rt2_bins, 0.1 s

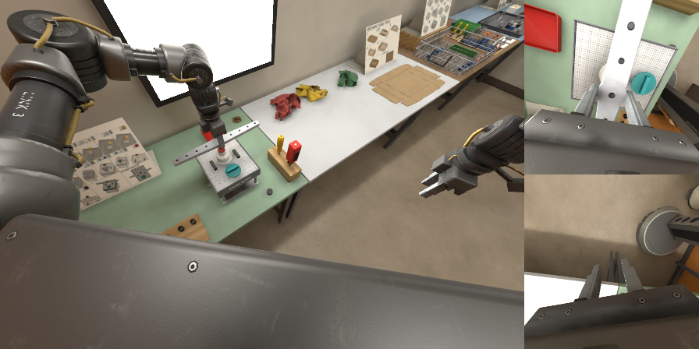R 420 -439 1136, 0 0 -100, -90 43 0, 35. L 563 251 1073, 0 0 -100, -73 -68 0, 47. Base. Camera 117 10 1599, 51 7 -86, 15 -99 0

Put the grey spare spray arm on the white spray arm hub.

0 128 128 128 128 128 128 173 127 128 128 128 128 128 168 128 128 128
